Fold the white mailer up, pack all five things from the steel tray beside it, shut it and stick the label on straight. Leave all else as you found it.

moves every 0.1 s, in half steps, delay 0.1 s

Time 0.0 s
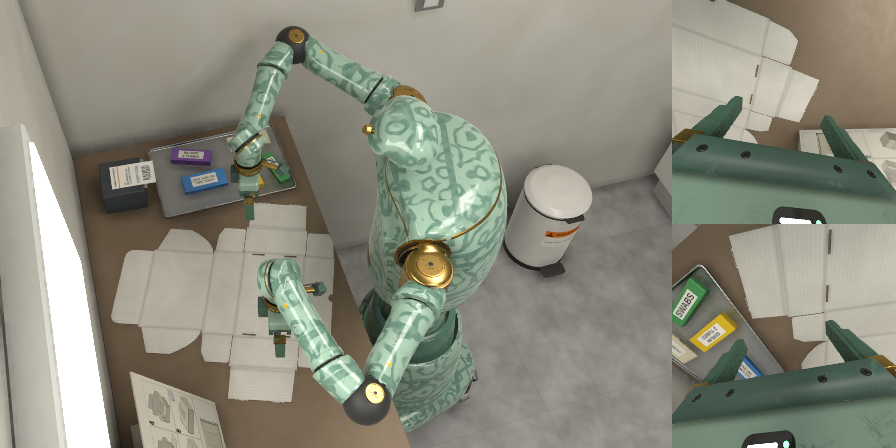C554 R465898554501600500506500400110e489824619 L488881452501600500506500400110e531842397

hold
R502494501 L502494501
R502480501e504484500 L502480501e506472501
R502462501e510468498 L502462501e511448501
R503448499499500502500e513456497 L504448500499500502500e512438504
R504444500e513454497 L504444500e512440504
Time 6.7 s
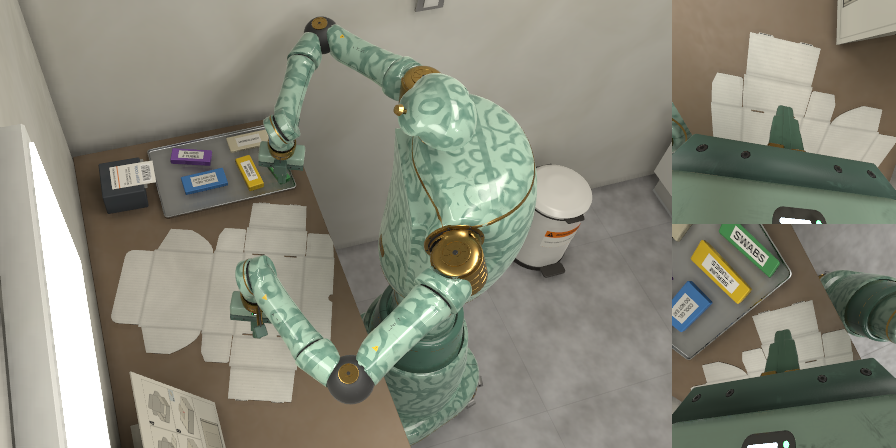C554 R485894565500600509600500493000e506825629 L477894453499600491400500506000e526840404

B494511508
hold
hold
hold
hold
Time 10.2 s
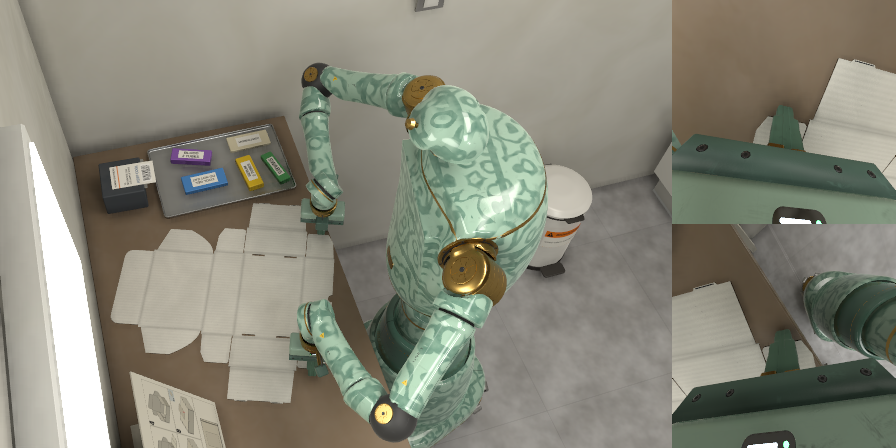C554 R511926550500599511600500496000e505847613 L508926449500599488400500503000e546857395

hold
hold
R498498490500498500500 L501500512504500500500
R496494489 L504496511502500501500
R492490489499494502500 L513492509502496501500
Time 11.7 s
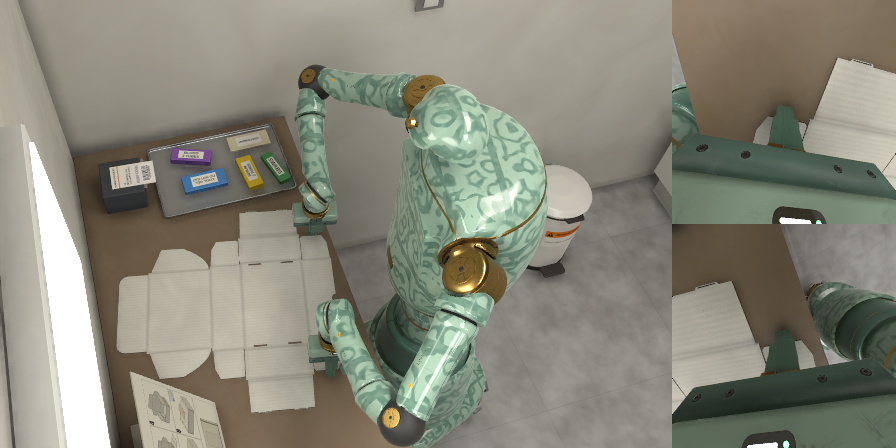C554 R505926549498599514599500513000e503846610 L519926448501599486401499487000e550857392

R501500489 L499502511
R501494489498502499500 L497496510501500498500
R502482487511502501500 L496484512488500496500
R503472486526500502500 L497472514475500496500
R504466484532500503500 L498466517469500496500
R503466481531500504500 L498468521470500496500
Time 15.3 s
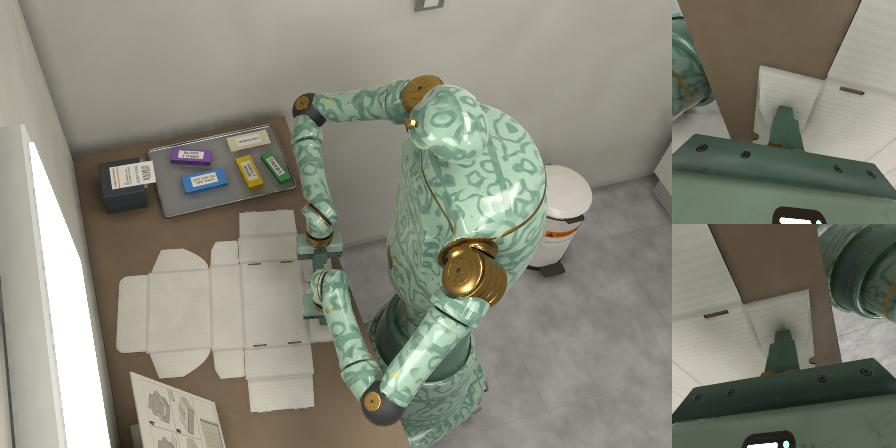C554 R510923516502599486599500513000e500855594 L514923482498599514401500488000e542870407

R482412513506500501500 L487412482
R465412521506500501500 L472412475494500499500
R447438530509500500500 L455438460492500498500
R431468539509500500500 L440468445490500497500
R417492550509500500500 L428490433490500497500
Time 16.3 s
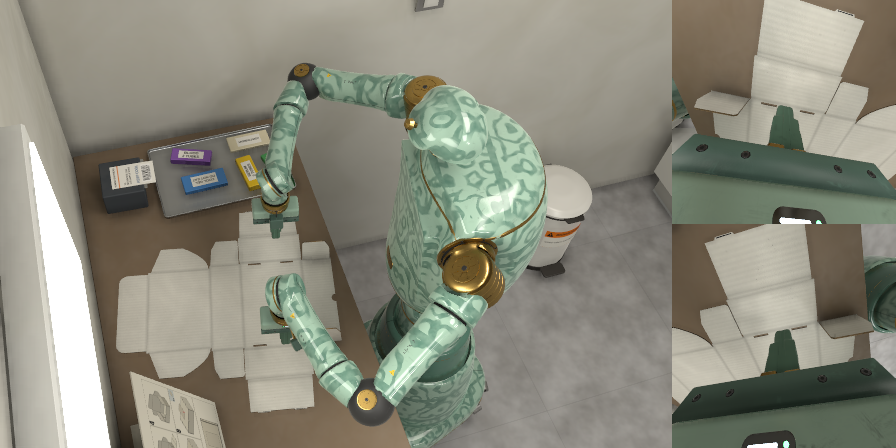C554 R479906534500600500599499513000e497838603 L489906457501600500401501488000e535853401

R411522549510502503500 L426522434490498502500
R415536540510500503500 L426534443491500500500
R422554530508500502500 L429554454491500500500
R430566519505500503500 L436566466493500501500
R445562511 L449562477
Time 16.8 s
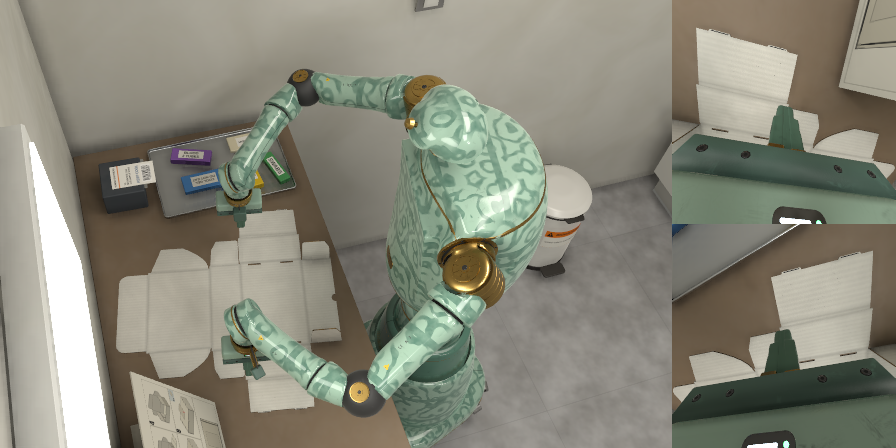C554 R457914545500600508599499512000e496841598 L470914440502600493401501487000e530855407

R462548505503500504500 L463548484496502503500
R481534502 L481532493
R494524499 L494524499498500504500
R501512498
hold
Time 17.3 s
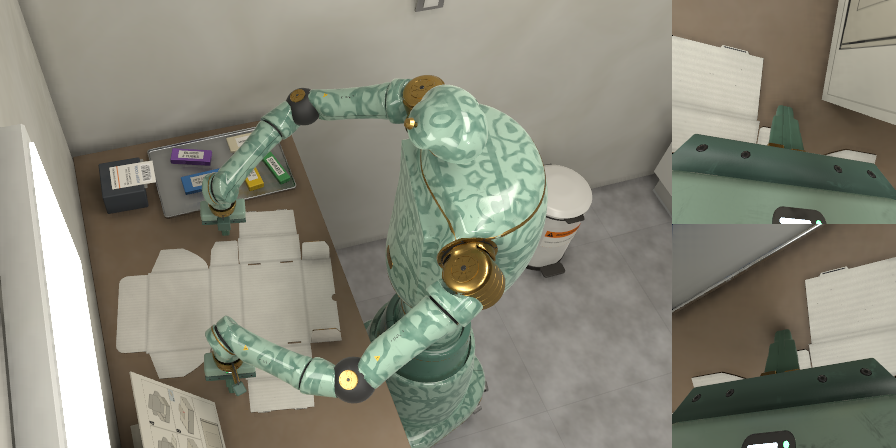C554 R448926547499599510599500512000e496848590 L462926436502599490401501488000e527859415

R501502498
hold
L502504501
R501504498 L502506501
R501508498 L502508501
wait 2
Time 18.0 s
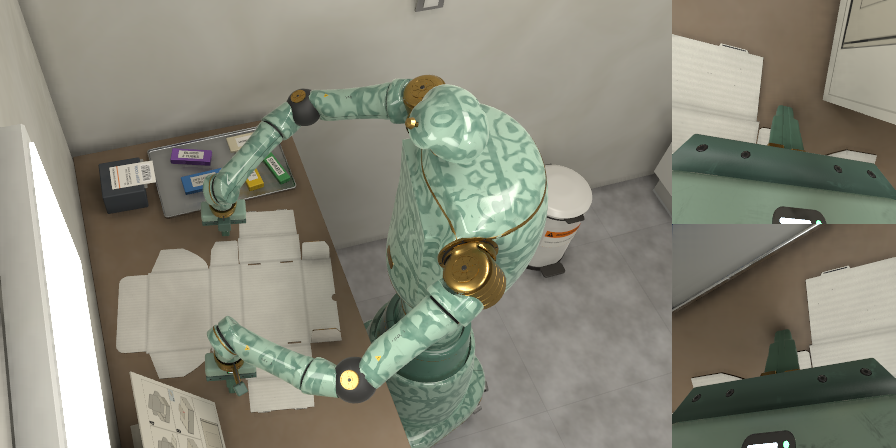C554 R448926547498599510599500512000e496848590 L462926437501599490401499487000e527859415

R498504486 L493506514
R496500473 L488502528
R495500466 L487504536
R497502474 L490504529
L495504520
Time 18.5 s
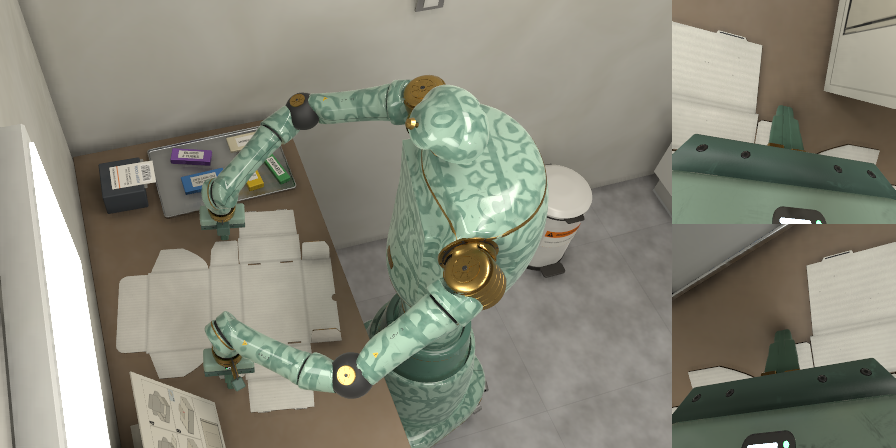C554 R447926542499599510599500513000e496849586 L461926440502599490401500487000e525859417

hold
R501502494
hold
hold
R502498492500500500500 L499500511500500500500
R503494490504500500500 L499496511496500500500
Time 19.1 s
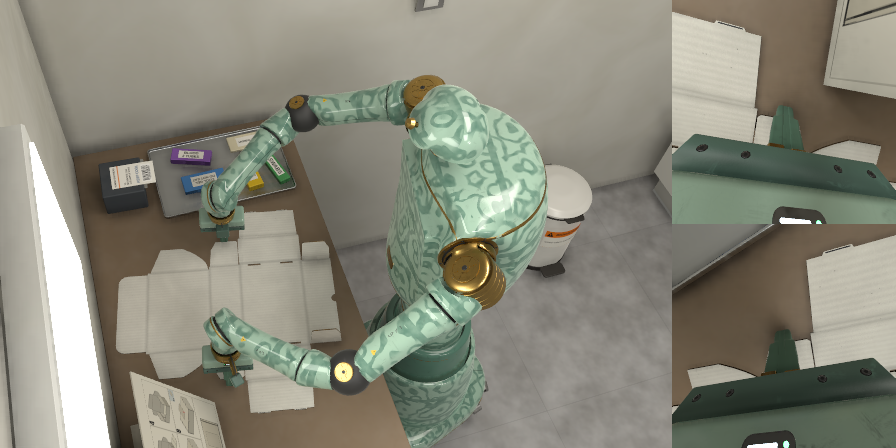C554 R447926542498599511599500512000e495849585 L460926441501599489401500487000e524859419

R503482490515500501500 L499484511485500499500
R504472488528500503500 L501474512474500498500
R503466486534500504500 L501468516469500496500
R504468482534500504500 L500466518467500495500
R504468479530500504500 L496466521470500496500
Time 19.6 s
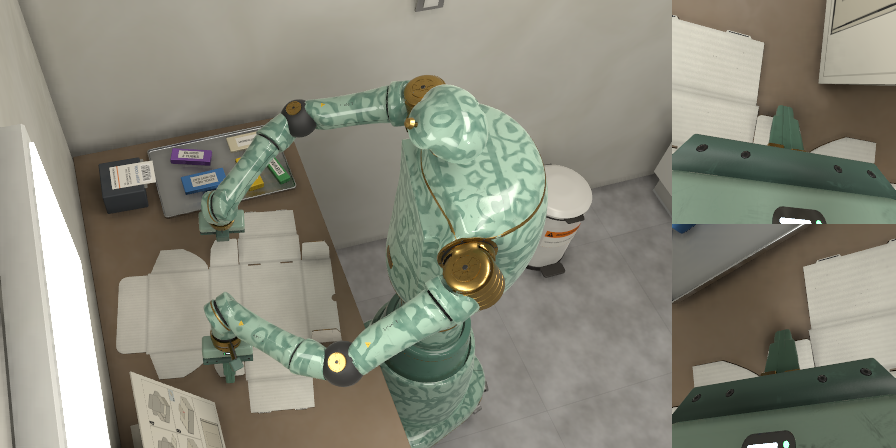C554 R447921541496595530599500512000e493846577 L460922441504595470401500487000e521857424

R503474481521500502500 L497472519479502498500
R502488496503500499500 L500488504497502501500
R500506513483498498500 L501506489517500502500
R498528521470498496500 L503528481528500503500
R499542520468500497500 L504542484532500503500
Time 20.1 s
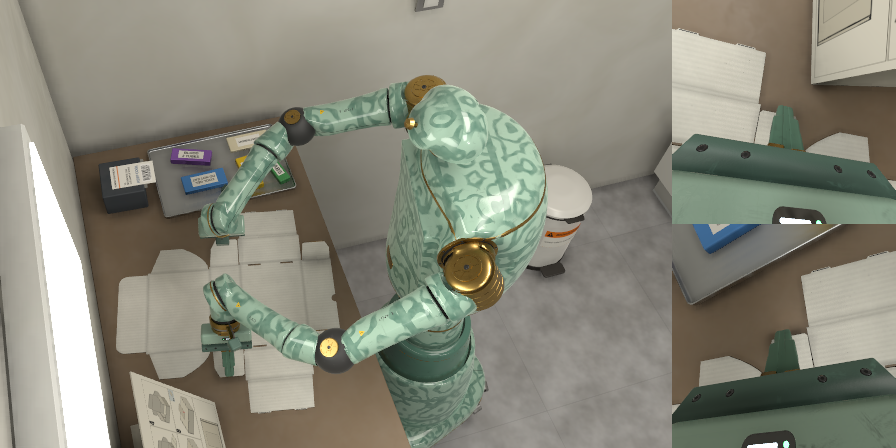C554 R447917540495591541599500512000e493843572 L460918442505591459401500488000e518855427

R500540509474500498500 L502540492527500504500
R499526497480500499500 L500526500519500503500
R501512489 L499512511510500503500
R503502486 L501500516
R504486484 L501486516
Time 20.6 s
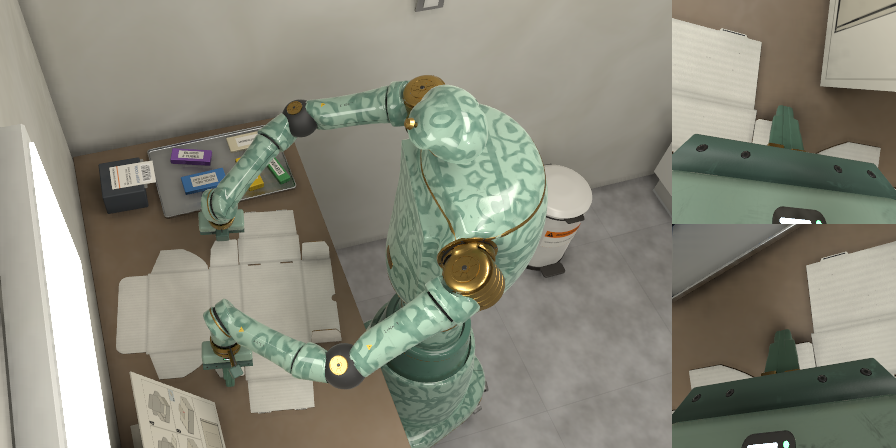C554 R447925542497597523599500512000e494848581 L460926440503597477401500488000e522859422

R504472482 L499472520
R505460476494500499500 L499462524504500500500
R506456470492500498500 L497456532509502500500
R507454459487498498500 L497454541513502502500
R507456450485500499500 L495456551515500501500
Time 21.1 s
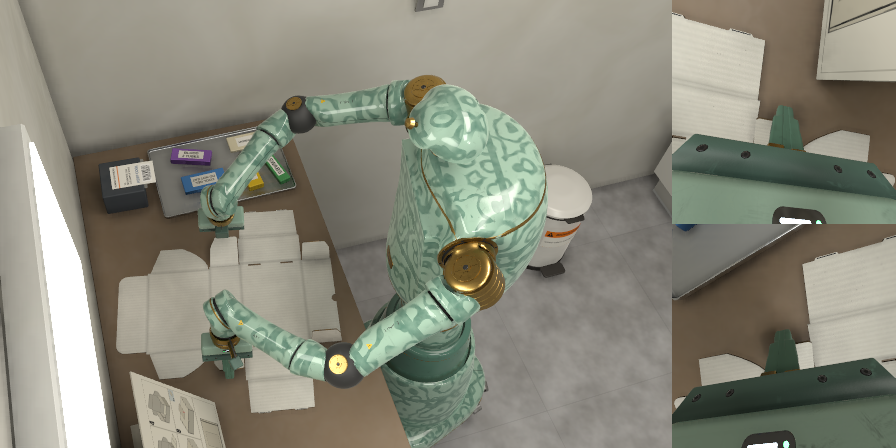C554 R447918540497597522599500512000e493844581 L460918443503597478401500488000e521856421

R510464436479500496500 L493464568520500501500
R510472422477500497500 L493472581523500503500
R510486418477500497500 L492488588525500504500
R510502418477500497500 L492504583523500503500
R510524427481500497500 L493522572520500501500
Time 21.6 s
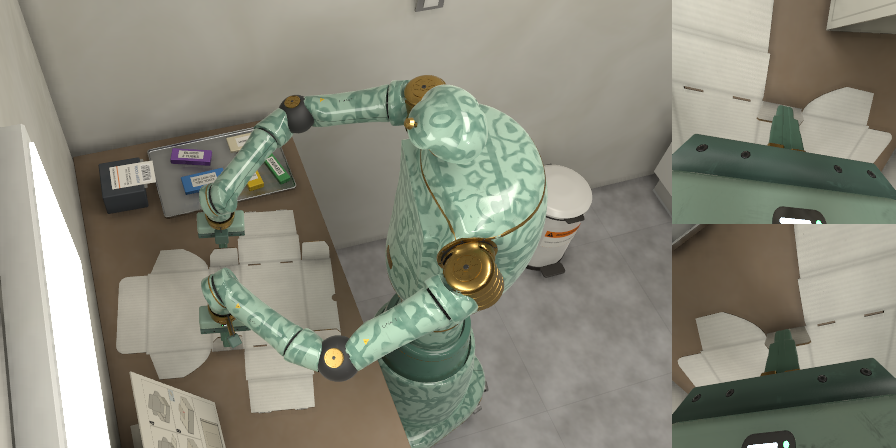C554 R449909523499600506599500512000e492842577 L457910460500600495401500488000e519854424

R508538439483500498500 L495536560515500501500
R505550458485500499500 L496550543513500502500
R504554475487500500500 L498554526512500504500
R502548492488500501500e507524499 L499548511512500504500
R500536500491500500500 L500536500510500503500
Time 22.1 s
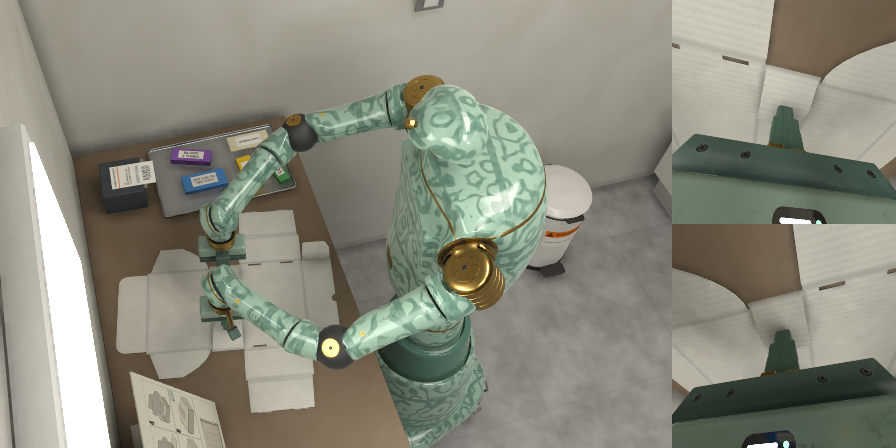C554 R451919509502600491599500512000e495850569 L456920474499600509401500488000e519860433

R498518504 L502518496506500501500
R500500504 L502500496
R500468509504500502500 L504472493496500500500
R501436512506500501540 L504438488492500498500
R508422511506500501540 L510422489494500499500
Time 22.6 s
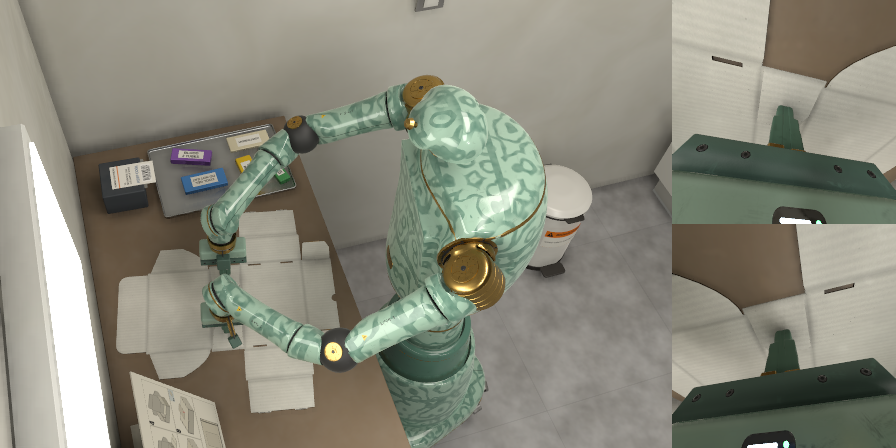C554 R451922510502599487599500512000e495851571 L456922474498599513401500488000e520862432

R513428513504500500540 L517428488496500500500
R518434513503500499540 L520434487
R518438513503500499537 L519438489496500498500
R511460510 L514460494
R504484504 L506484496
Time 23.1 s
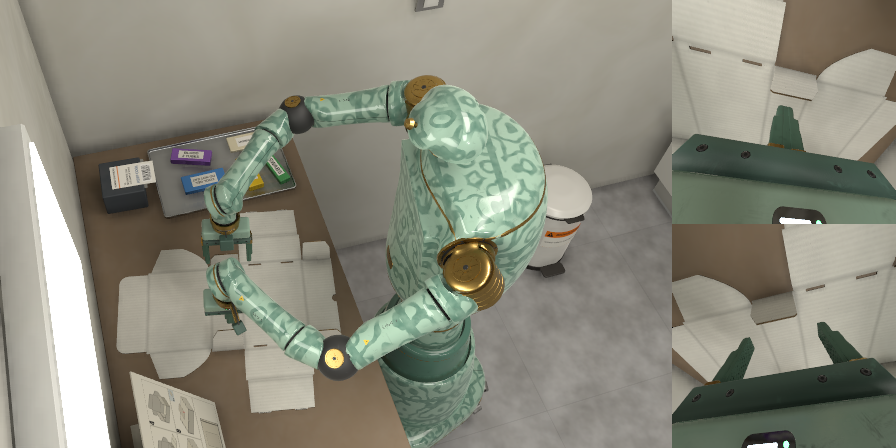C554 R454904513501600491599500512090e492841579 L459904471498600509401499487000e519855424

hold
hold
hold
hold
R503498499 L502498501
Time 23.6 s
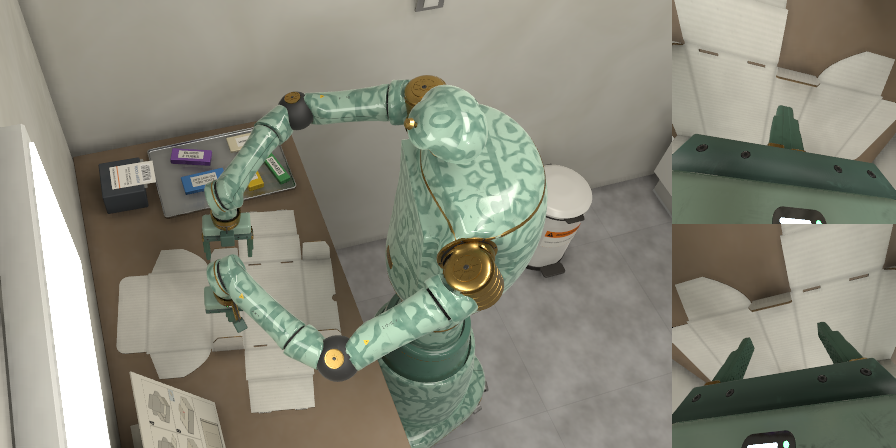C554 R454902513501600491599500512090e492840579 L460902471499600508401500487000e519854423

R503498499 L502496501
hold
hold
hold
R521498506 L513504506502500501500
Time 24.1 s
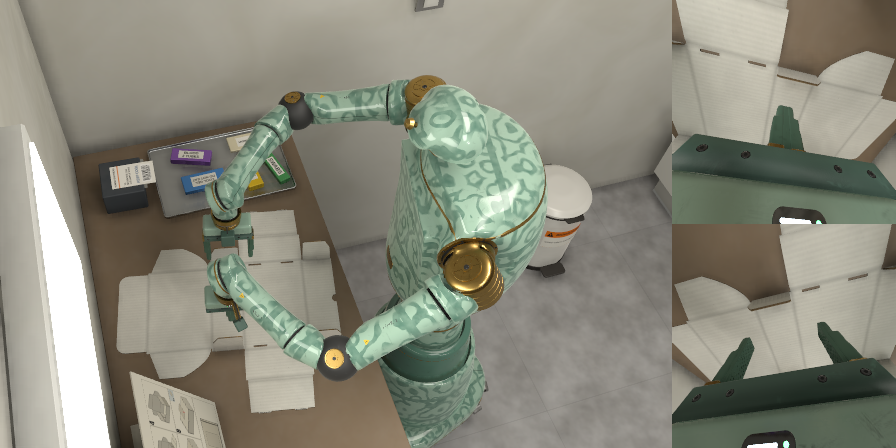C554 R455902513501600491599500512090e492840579 L460902471499600508401500488000e519853423

R546498512502500501500 L526510515
R573500519504500502500 L543514526504500500500
R591500523504500500500 L553518533504500500500
R600500528504500500500 L558522536506500501500
R603500527505498498500 L559522534506500501500
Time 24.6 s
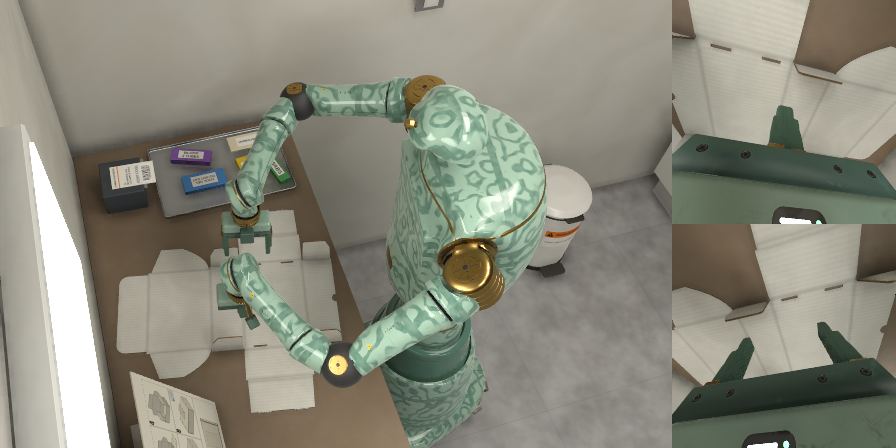C554 R470902518500600494599501512090e494839591 L469905477498599511401500488000e523858420

R601500526505498498500 L556520535506500501500
R604500525505500498500 L555522534505500498500
R601500526505500498500 L548528529505500498500
R601502526505500498500 L539532524504500500500
R591510523504500500500 L530546517
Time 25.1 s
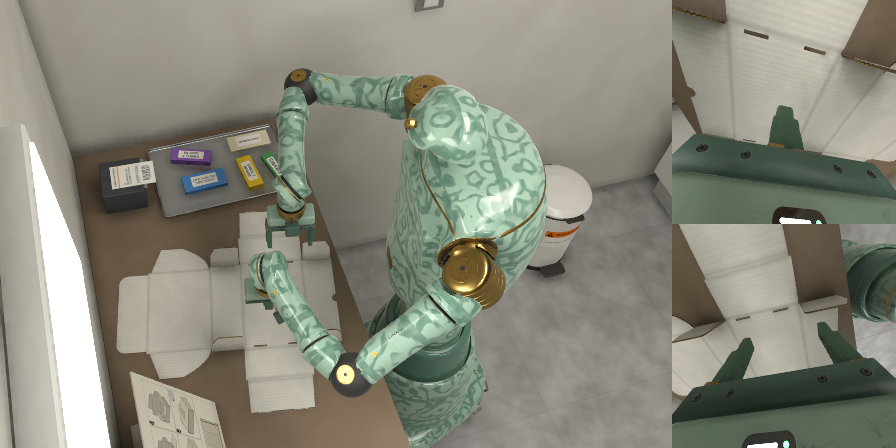C554 R494902524500600497599501513090e495838598 L482911484498599516401500487000e527863419

R577526521504500500500 L519556512
R549556513 L508552506
R522578504 L502540501
R506576501 L500530500
R502558501 L500522500
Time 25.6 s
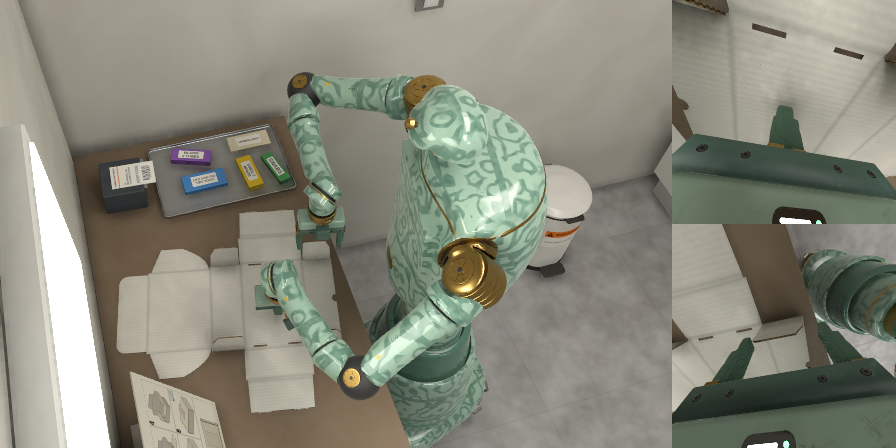C554 R510912529499600500599501513090e497844599 L486923487498599517401500487000e531870421

R502530501 L502512501
R500510500
L503510499
hold
hold
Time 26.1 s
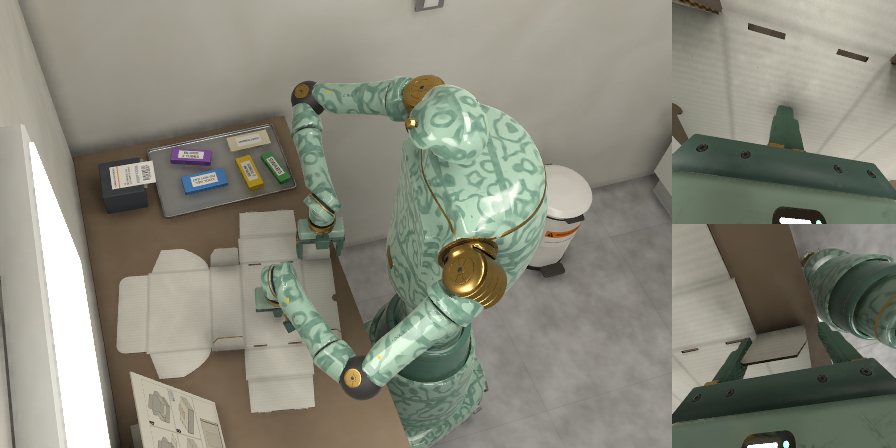C554 R510920529500600500599500513090e499849599 L486925487497599517401500487000e532871421

hold
R497498501
hold
R498500499
R498500499
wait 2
R487486498 L502512501
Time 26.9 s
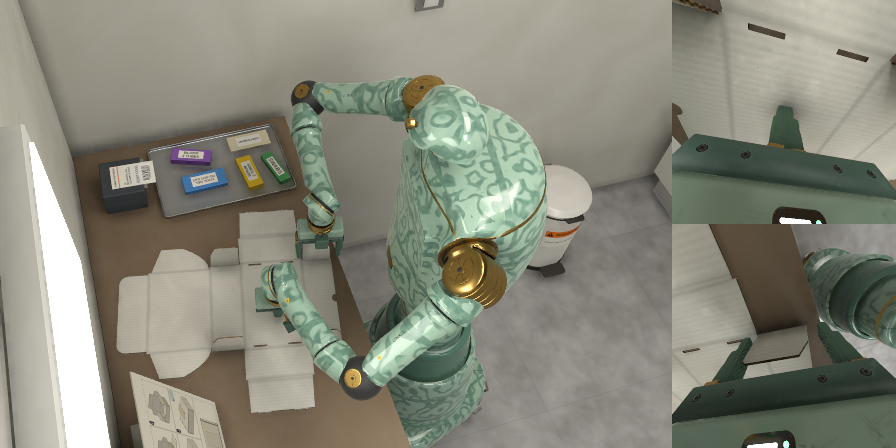C554 R509920529500600500599500513090e499849599 L486925487497599517401499487000e532871421

R475470496
R467458495
R466454496
R459454497
R446458496
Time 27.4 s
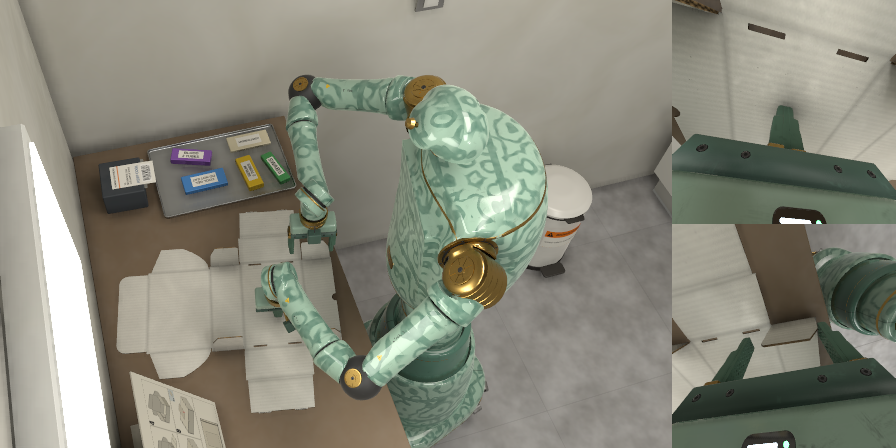C554 R504912528500600500599500513090e497844599 L486925487497599517401499487000e532871421

R435468492
R426480492 L502514501
R423492493
R427506495
R433518496
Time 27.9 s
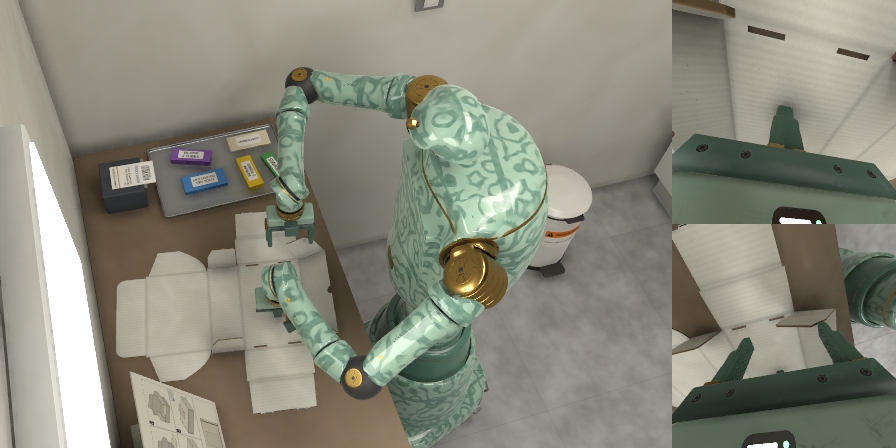C554 R490903526502600500599498513091e495837597 L486925487497599517401499487000e532871421

R442528496
R457534496
R472532497
R484512501
R486492502
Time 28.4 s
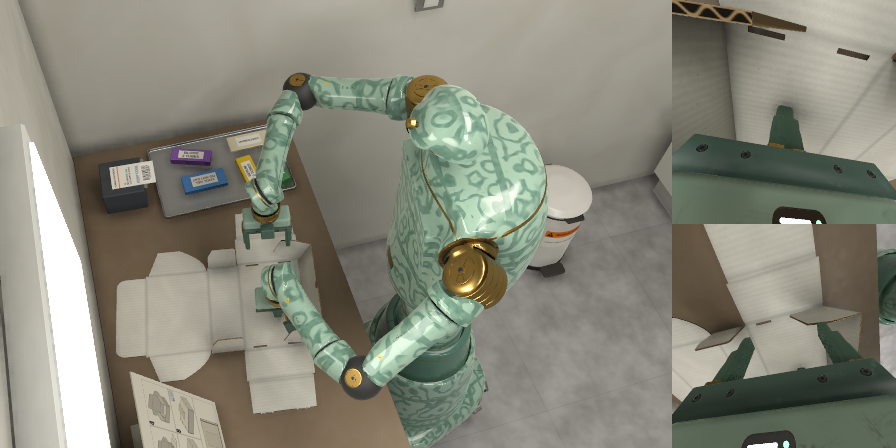C554 R477905524502600500599498513089e494838593 L486925487497599517401499487000e532871421

R461480498
R432478493
R413488490
R405498488
R413512490
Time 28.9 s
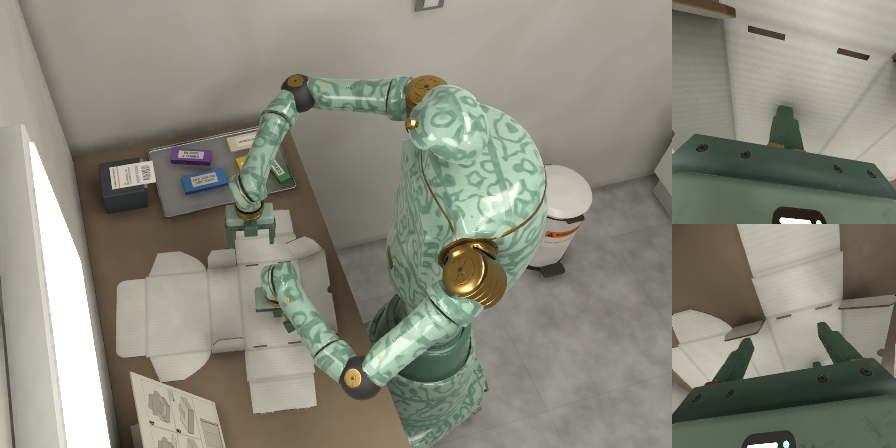C554 R465901523500600500599500513090e493836589 L486925487497599517401499487000e532871421

R428528491
R455556496
R479580498
R496578500
R502558501
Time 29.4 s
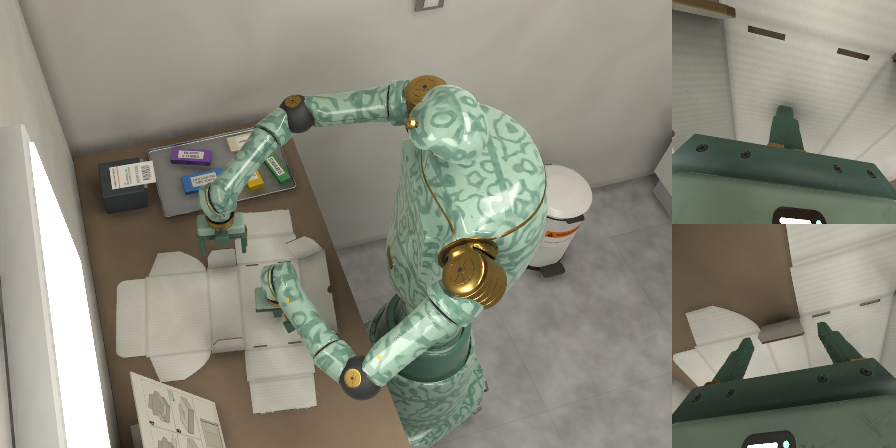C554 R450912521500600500599500513090e493843578 L486925487497599517401500487000e532871421

R513520502
R524486501500500500500
R532460503501500494500
R537450503501500485500
R545448504503500481500
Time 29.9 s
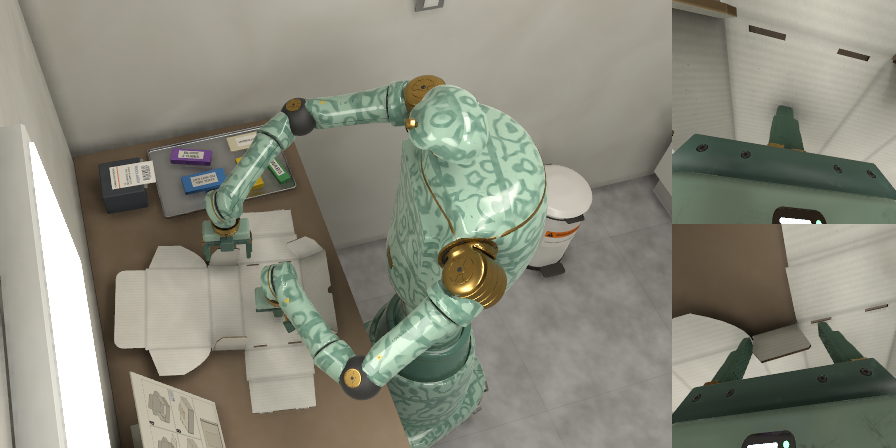C554 R453914522500600500599500513091e493845580 L486925487498599517401500487000e532871421

R554454504503500481500
R562460506502500479500
R566470506502500479500
R568484507502498479500
R564496505504498479500
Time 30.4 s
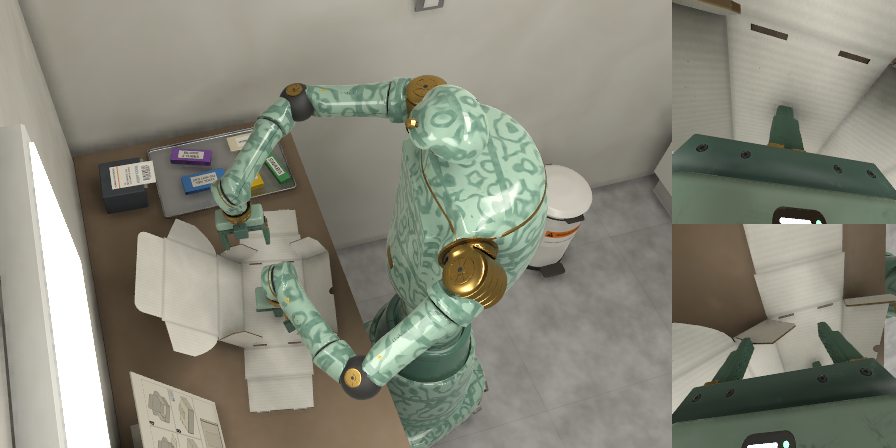C554 R467903523516599502598484512090e492838585 L486925487498599517401500487000e532871421

R557508506502500483500
R547514504502500487500
R534518504
R517520502
hold
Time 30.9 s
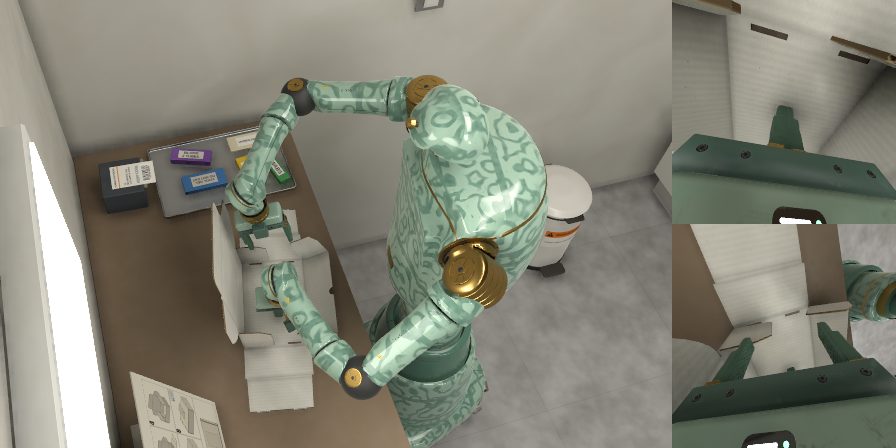C554 R480903525526597503596474512089e493838589 L486925487498599517401500487000e532871421

hold
R497512501
hold
L498510499
L499494497
L504474497
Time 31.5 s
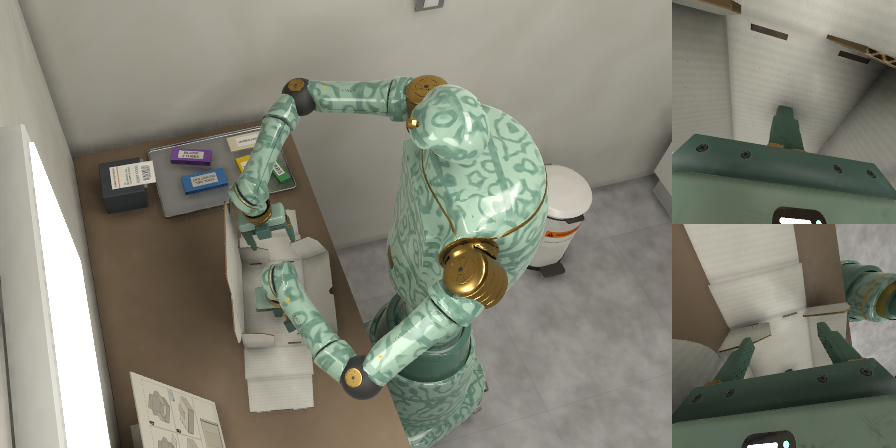C554 R481904525526597503596474512089e493839589 L486925487498599517401500487000e532871421

L530446495
L561430490
L579432486498502499500
L588444481494502499500e509474460
L593468475486500497500e507478468
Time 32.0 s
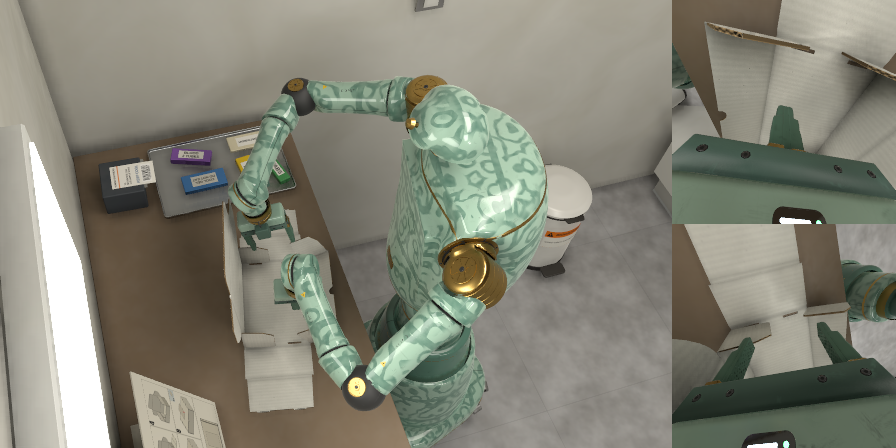C554 R481904525526597503596474512089e493838589 L499911485497599516401499488000e532865413

L601486468480500495500e504476475
L596498456479500494500e507478472
L582504447480500495500e516482468
L555510445
L523510449495500497500
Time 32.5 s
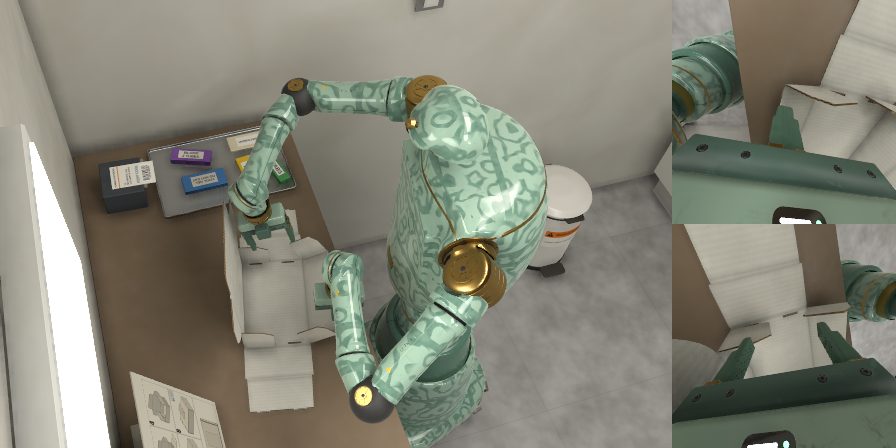C554 R481904525526597503596474512089e493839589 L522908475499600501401499488000e536860405

L480498463
L445480481
L420476489
L415484491
L418502490
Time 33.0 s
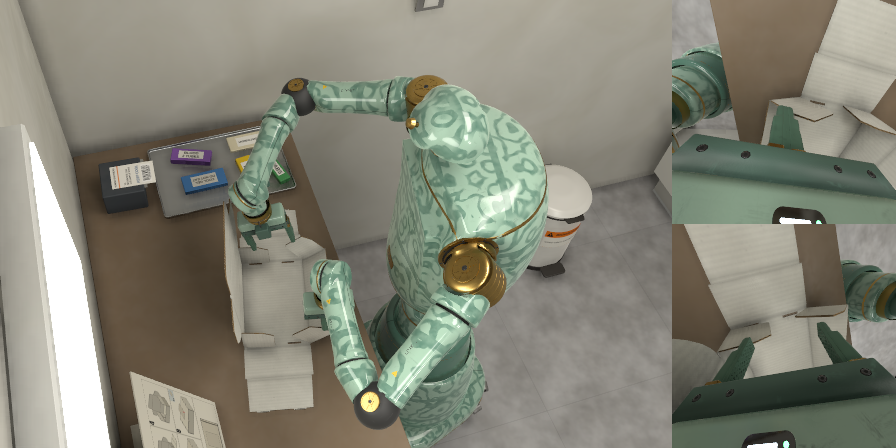C554 R481904525526597503596474512089e493839589 L513905468500600500401500488000e537856400

R497512501501500498500 L428516491e491514518
R499520502499500511500 L450524493
R501528503498500526500 L469526496
R503532504496500534500 L486522497
R501530503497502532491
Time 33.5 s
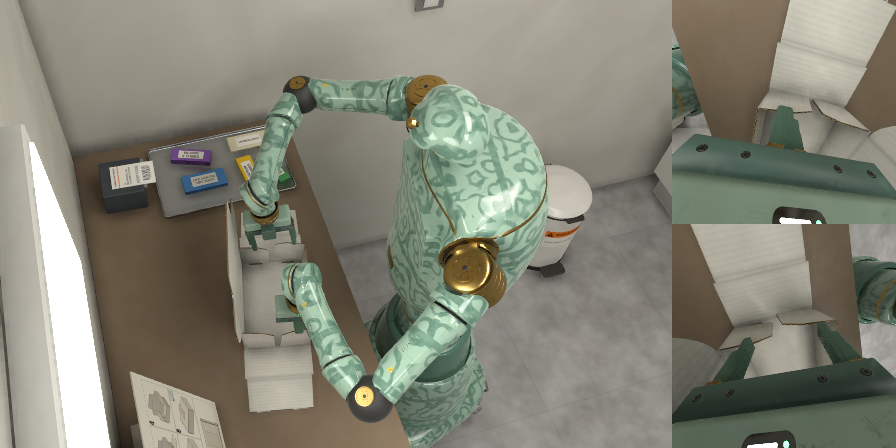C554 R482906525512599502598488513089e494839592 L499907466500600500401500488000e534856403

R499524502498502517500 L503504499
R499518502500500500500 L503490495
R502518501 L493470474500492500500
R501518503501500494500 L483460449499480502500
L483474440499462502500
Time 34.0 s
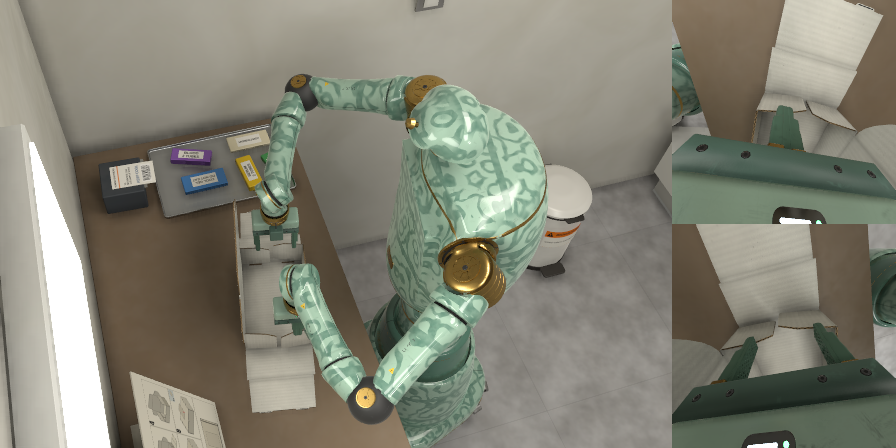C554 R482907525502600500599498513079e495841595 L498903463500600500401500483000e534854402

R497518501 L487496445497446501500
L491512446497438501500
L493516443496436503500
L493518438496436503500
L492518440496436503500e531500478
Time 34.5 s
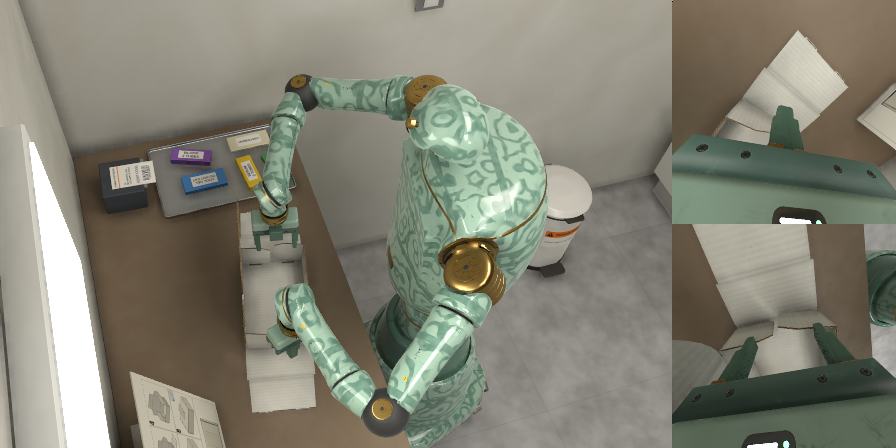C554 R483907525504600500599496513079e495841595 L495903447498600497422497438000e541849394

L492518440496436503500
L492518440499436502500
L492516440498436504500
L492518440496436503500
L494520445496436503500
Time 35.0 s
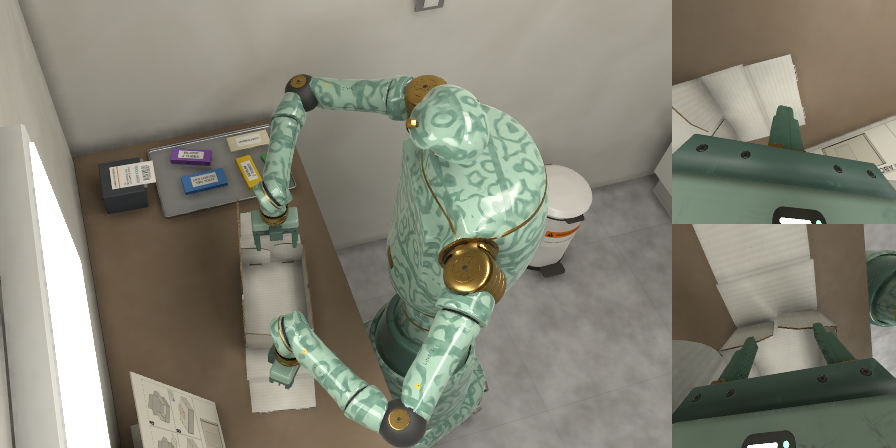C554 R483907525504600500599496513079e495841595 L494908432499600494469494405000e548848388

L495526448497438501500
L495544455497452501500
L495560462499470502500
L496564476499486502500
L497558487
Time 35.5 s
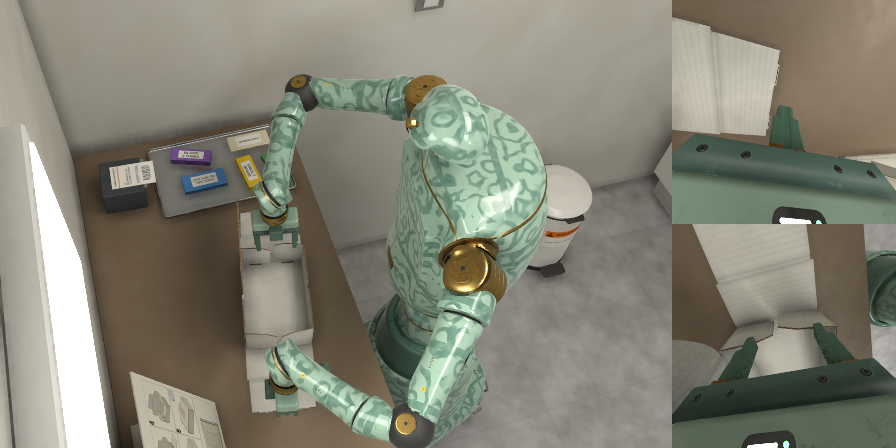C554 R483907525504600500599496513079e495841595 L493919420501600492512491401000e552849387

L499542497
L499526502500500500500
L499512502
hold
hold
L496502513
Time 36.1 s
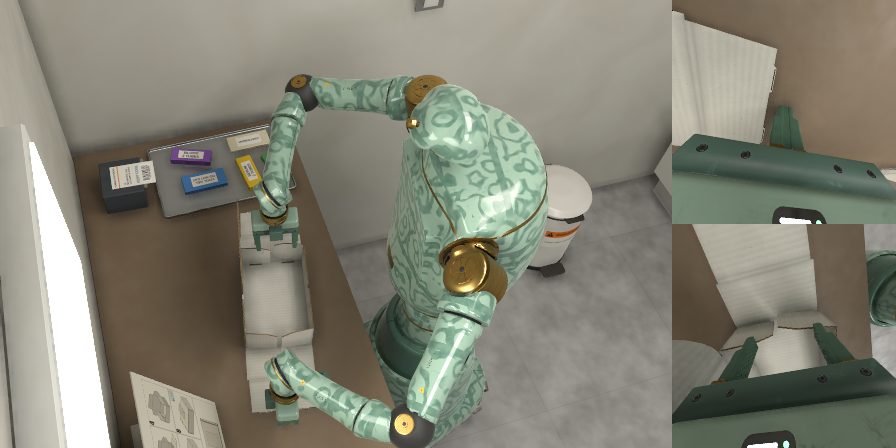C554 R483907525504600500599496513079e495841595 L493926419501600491513491401000e553853388

L496500525500502500500
L495498529
L496498521
L497496510
L497490510
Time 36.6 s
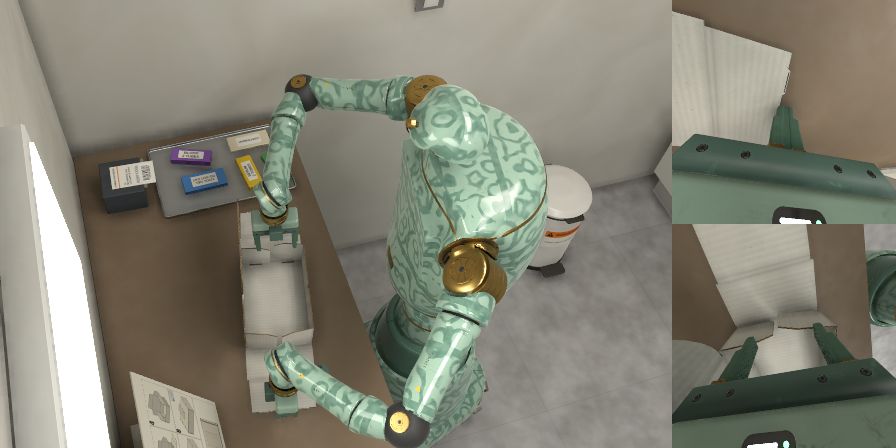C554 R483907525504600500599496513079e495841595 L493926423501600491512490401000e551854390

L497478510
L498466513
L496454521
L495448529
L494448539
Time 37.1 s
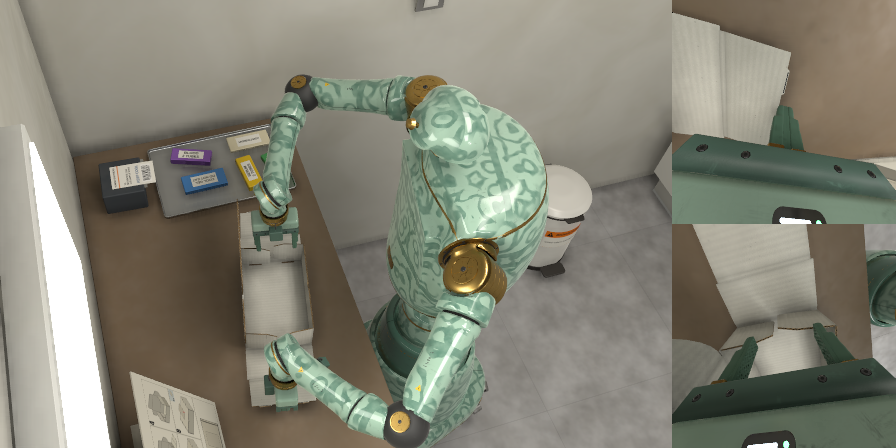C554 R483907525504600500599496513079e495841595 L493918424501599490512490401000e550851389

R496518503 L494452548506500501500
L494460557511500501500
L493470559517502502500
L496486536521502502500
L499500502525500504500
